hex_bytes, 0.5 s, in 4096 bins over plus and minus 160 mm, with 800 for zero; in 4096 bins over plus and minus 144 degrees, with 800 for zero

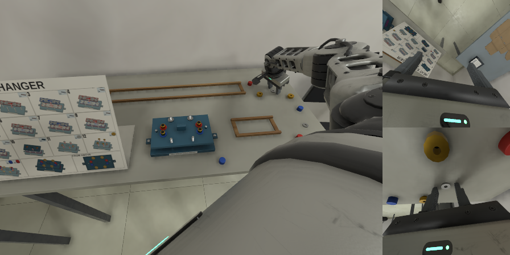R 406 493 623, 42 88 22, -47 0 88, 40. L -516 -24 8, 0 100 0, -81 0 -59, 110. Base. Head -36 52. Camera 1328, 0 79 61, 100 0 0

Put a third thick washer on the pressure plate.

7FE7F87AA800800800FFF800800800800800800000800800800800800
